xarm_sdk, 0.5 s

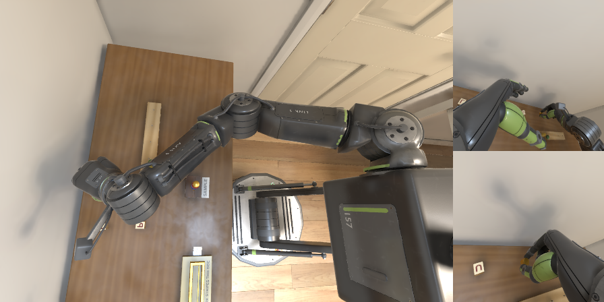R 655 -141 77, 7 9 -99, 82 -57 1, 3, tips 15 33 125, 16 58 126, 7 44 68, -10 41 60, -21 40 54. L 591 110 259, -1 -95 -30, -97 -7 24, 96, tips 15 12 123, 21 -106 124, 4 -106 125, -13 -107 122, -28 -104 102. Camera 480 -100 662, -22 -22 -95, -98 5 21
right.set_servo_cartesian([654.7, -141.1, 76.6, 179.7, -6.3, 55.6])
right.set_gripper_position(31)
right.move_thumb(15.1, 32.6, 124.6)
right.move_index(15.7, 58.3, 125.7)
right.move_middle(6.5, 43.8, 67.8)
right.move_ring(-9.8, 40.5, 59.9)
right.move_little(-21.4, 40.3, 54.0)
left.set_servo_cartesian([591.1, 109.7, 258.7, 141.6, -67.7, -49.8])
left.set_gripper_position(850)
left.move_thumb(15.0, 12.0, 123.1)
left.move_index(21.1, -105.6, 124.2)
left.move_middle(4.0, -106.2, 125.3)
left.move_ring(-12.6, -106.9, 121.5)
left.move_little(-28.1, -104.4, 102.2)

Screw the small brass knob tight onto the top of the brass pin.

right.set_servo_cartesian([609.9, -171.6, 108.1, 180.2, -18.9, 71.3])
right.set_gripper_position(0)
right.move_thumb(15.9, 42.4, 121.4)
right.move_index(17.0, 48.6, 122.6)
right.move_middle(6.6, 44.9, 62.7)
right.move_ring(-9.7, 41.7, 56.4)
right.move_little(-21.5, 41.8, 51.1)
left.set_servo_cartesian([591.2, 109.4, 258.7, 141.8, -67.7, -49.9])
